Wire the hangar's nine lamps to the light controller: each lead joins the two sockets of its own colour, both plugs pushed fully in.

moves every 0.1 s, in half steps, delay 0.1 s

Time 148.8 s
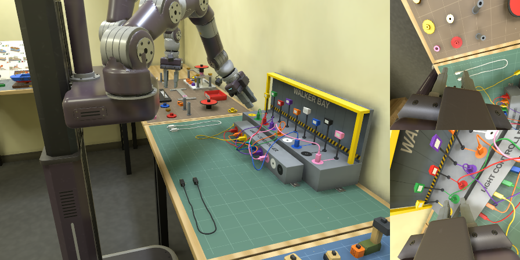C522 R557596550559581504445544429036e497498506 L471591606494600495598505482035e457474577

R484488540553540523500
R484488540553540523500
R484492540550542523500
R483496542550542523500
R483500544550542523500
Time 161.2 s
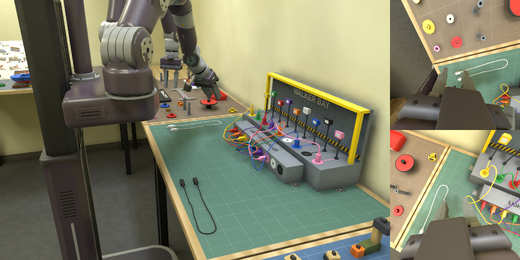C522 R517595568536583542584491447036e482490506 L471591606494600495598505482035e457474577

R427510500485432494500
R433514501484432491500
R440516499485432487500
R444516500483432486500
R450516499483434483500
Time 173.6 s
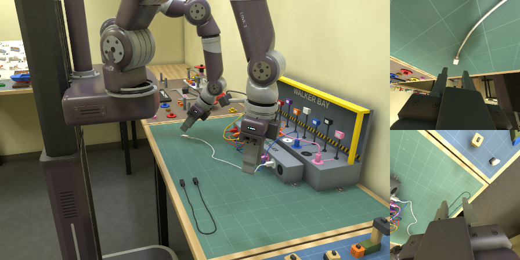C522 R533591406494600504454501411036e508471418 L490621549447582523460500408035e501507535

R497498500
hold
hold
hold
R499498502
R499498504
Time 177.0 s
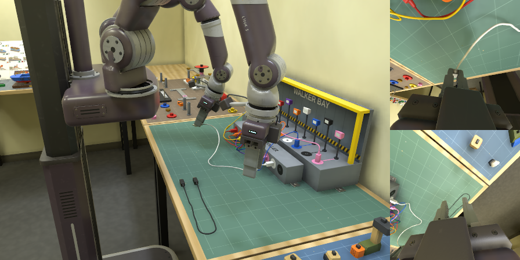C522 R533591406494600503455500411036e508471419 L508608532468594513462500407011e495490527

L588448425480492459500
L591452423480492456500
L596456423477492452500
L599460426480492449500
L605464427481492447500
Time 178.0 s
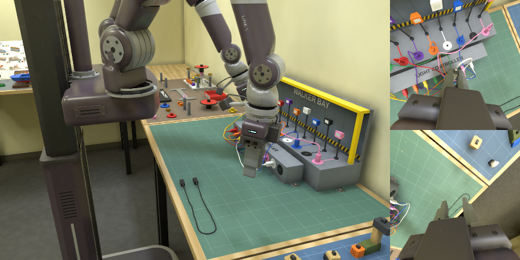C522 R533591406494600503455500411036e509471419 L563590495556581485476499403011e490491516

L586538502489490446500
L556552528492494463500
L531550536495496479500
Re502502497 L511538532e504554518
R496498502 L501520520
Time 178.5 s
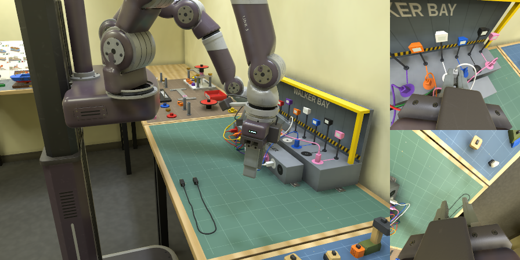C522 R533591406494600503455500411036e509471419 L581601499581556486483500401011e495513517

hold
L498500503
hold
hold
hold
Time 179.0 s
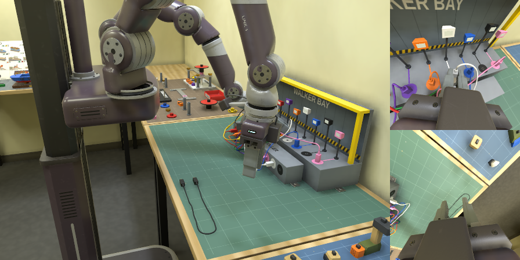C522 R533591406494600503455500411036e509471419 L581603500582556486483501401011e495514518

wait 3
L498504503
L499512504500498497500
L499514504
L497512500500500500500
L497510500
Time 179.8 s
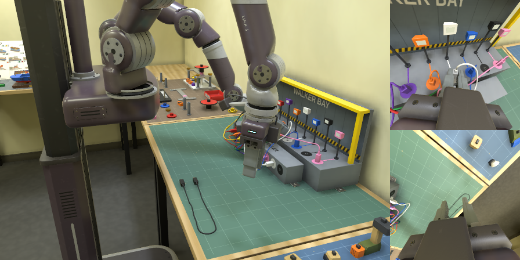C522 R533591406494600503455500411036e509471419 L582606501582555487484501401011e496517518

L497510500
L498506503
L496504502
hold
hold
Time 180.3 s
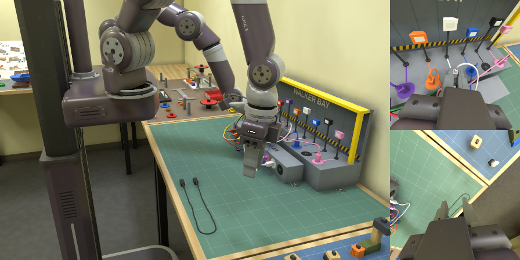C522 R533591406494600503455500411036e509471419 L582607501582555487484501401011e496518518

L496508502
L496514502
L496520502
L497524500
L497524500
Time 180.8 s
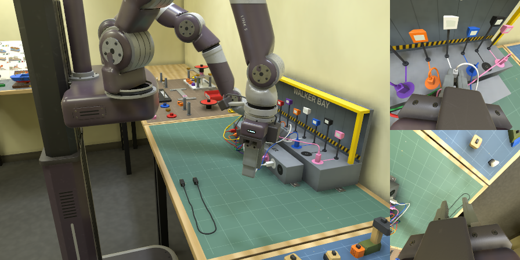C522 R533591406494600503455500411036e509471419 L582608501583554487484501401011e496520518

hold
hold
hold
R494500513502486501500 L496506502
R487506525502468501500 L496498502499500504512
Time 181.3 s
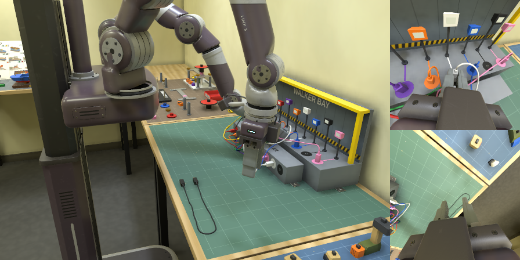C522 R532591407494600503458500409036e509471419 L582609501583554487484501401011e496520518

R474510543502450501500
R463514559503436502500 L493492503
R457518568505430503500 L477480505
R454522573506428502500 L461466509
R455526574507430500500 L457456523
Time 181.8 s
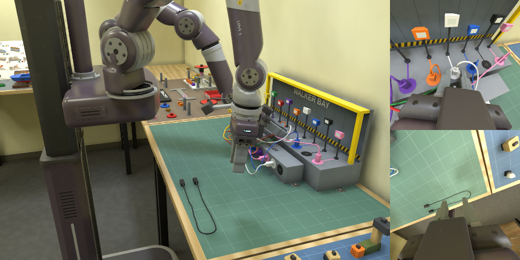C522 R523596422490599502515503401036e511472427 L578605502582556487484500401023e494514518

R456528572507430500500 L453452545
R458528570506430499500 L448454573499492504500
R458530570507428497500 L441458598497484508500
R459532569508428496500 L439464611497480510500
R459534564508430496500 L439472614496476512512
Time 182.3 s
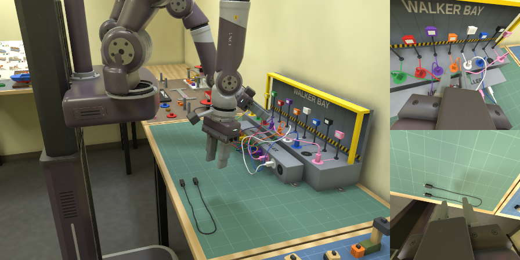C522 R512605442490600501573507432036e516477442 L563594522580559494493498400023e486498528

R460536557506430495500 L441476615496476512500
R465538553505430493500 L440480617499474512500
R470540550506430492500 L440482617500472510500
R472542546506432492500 L438484618501472513500
R476542537503436492500 L438486618501472513500
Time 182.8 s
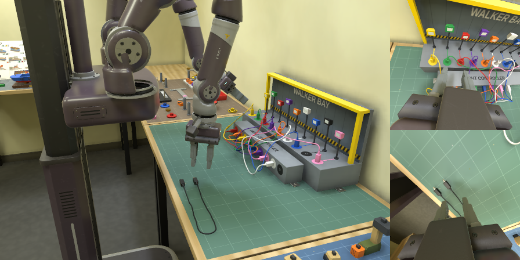C522 R503615456496600500600504492036e518490460 L546589553573568510517496402035e477486542

R482542529502444494500 L438486618502470511500
R490538517502458494500 L438486618503468510500
R494532508502474497500 L437488620505466511500
R496518502501488498500 L437490617503466510500
L436490619503466510500
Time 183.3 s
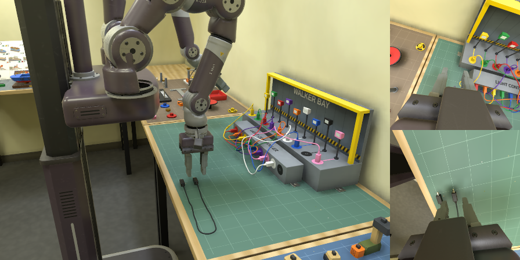C522 R500625460499600500596501526036e519501468 L529586584561574530544500410035e469481553

R500500500501500498500 L433490619504464508500
R500498500 L432490616504462505500
L432490616502462504500
L432492616502464501500
L432494616503462500500
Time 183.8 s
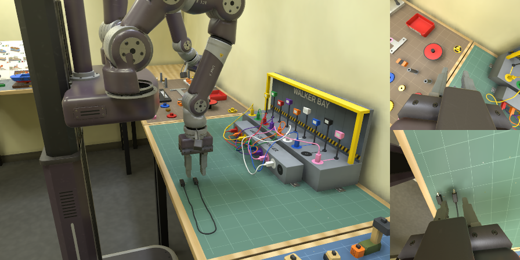C522 R500625460500600500596500527036e519501468 L511584615545576547570503429035e462480564

L432494614503462500500
L435496606502462497500
L441496593503466495500
L452500571502478497500
L465504549501488498500
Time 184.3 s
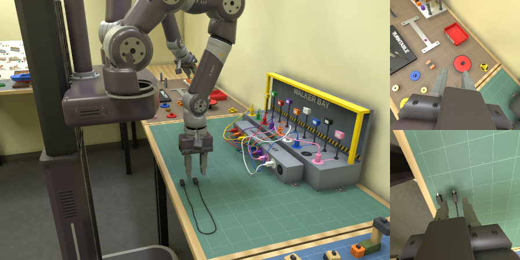C522 R500625460500600500596500526036e519501468 L495584641532574559587501452035e457483575

L480502525
hold
hold
hold
hold
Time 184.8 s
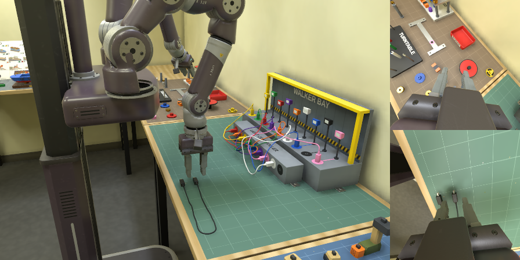C522 R501625460500600500596500526036e519501468 L493585644531574560589501454035e457484577

hold
R498500496 L499498494
hold
hold
hold
R500512497500502500490
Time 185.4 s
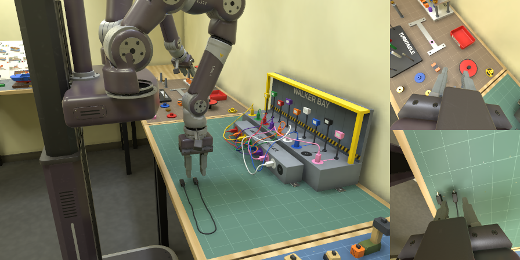C522 R500625460500600500596500526036e519501468 L493585644531574560589501454035e457484576

R500524497500504500500
R498528499
R498528499
R498522499
R498512499
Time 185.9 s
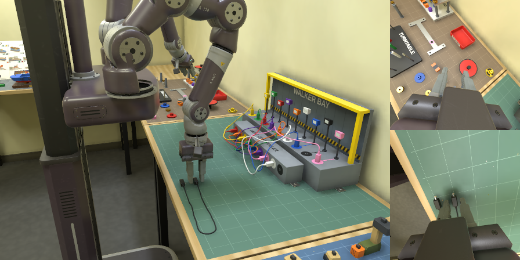C522 R501631460500600500597500525026e521508468 L493585644531574560589501454035e457484576

R500506497
hold
hold
R498500499500502500474
hold
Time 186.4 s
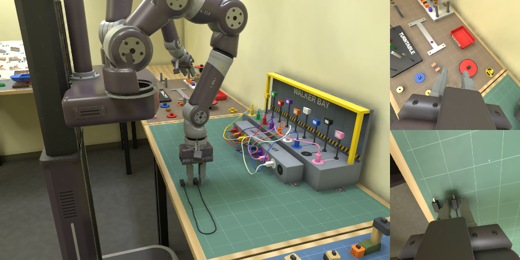C522 R501633460500600500597500525026e521509468 L493585644531574560589501454035e457484576

hold
hold
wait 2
R506472499501508498500e502500501 Le497504493
R517444500501520498500e497438490
R545430502501544498500
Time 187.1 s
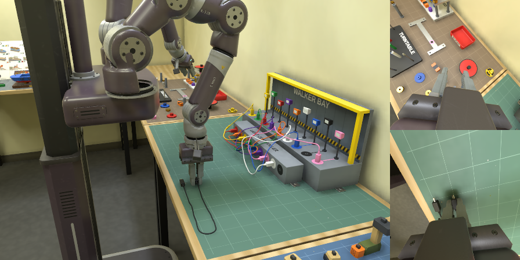C522 R501629460501600500598499520012e521503468 L493585644531574560589501454035e456484576

R573428505501564498500
R593444504501574498500
R602466501501576498500
R602484498500576500500
R597496498502576501500
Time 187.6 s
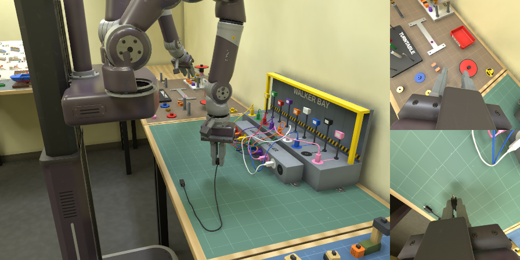C522 R524615461502600500591498459012e521488460 L493585644531574560589501454035e456484576

R594508498502576501500
R594518498502574501500
R589530499499568502500
R579536499499560502500
R562536502500544500500
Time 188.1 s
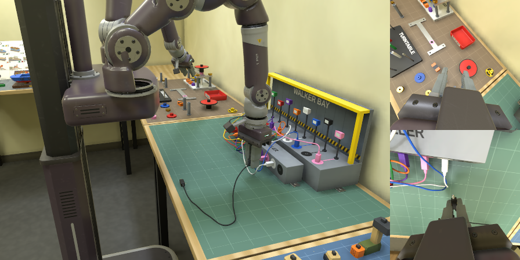C522 R548620462499600500546500411012e530497458 L493585644531574560589501454035e456484576

R543532506501528498500
R522518503500512497500
hold
R498498499500500500500
hold
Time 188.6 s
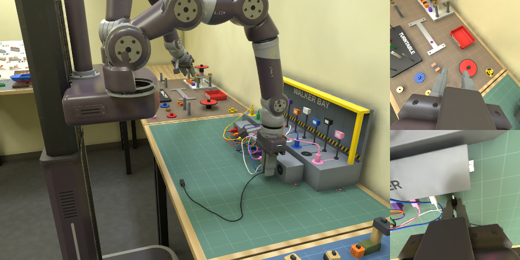C522 R557626463499600500529500404012e532503458 L493585644531574560589501454035e456484576

hold
R506498499501500498500
R514496500
R516496502
R513498502
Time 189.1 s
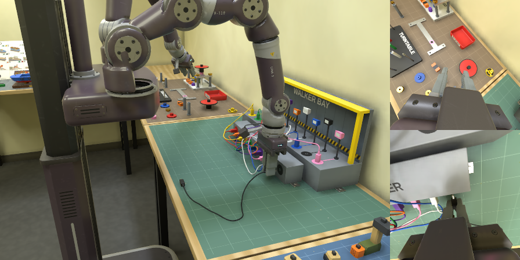C522 R559626463500600500529500404012e532504458 L493585644531574560589501454035e456484576

R513498502
R515498503
R521498505
R529498508
R527498507
